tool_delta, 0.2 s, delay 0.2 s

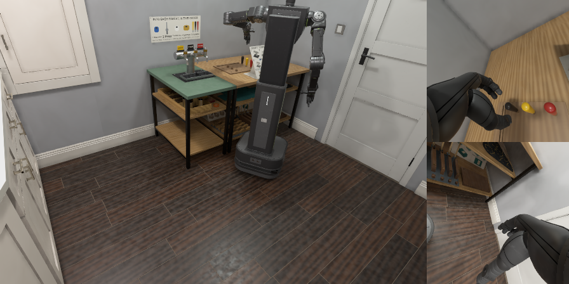R 868 855 1978, 14 98 -14, 27 10 96, 81, tips 13 -10 103, 18 89 104, 3 90 105, -11 90 102, -24 88 86. L 367 501 2610, 0 100 -1, -32 -1 -95, 40, tips 13 -13 104, 20 -66 105, 5 -66 105, -9 -34 56, -18 -33 50. Base. Camera 1515, 3 55 84, 100 -5 0

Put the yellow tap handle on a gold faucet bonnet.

R500500500t500500500i500500500m500500500r500500500l500500500 L504476579501499463499t500500500i500501500m500500501r500500500l500499499 B500500500
